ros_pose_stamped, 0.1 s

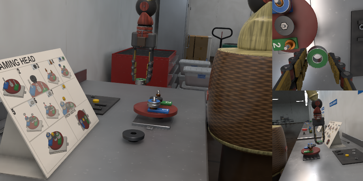R 473 -13 152, 2 -1 -100, 100 -6 2, 46. Camera 264 1150 373, 19 -95 -23, -98 -20 5
pose: {position: {x: 0.4730, y: -0.0130, z: 0.1518}, orientation: {x: 0.728, y: 0.685, z: 0.003, w: 0.008}}
gripper: {position: 0.0459}

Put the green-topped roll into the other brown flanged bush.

pose: {position: {x: 0.4252, y: -0.0010, z: 0.1576}, orientation: {x: 0.728, y: 0.685, z: 0.001, w: 0.004}}
gripper: {position: 0.0362}
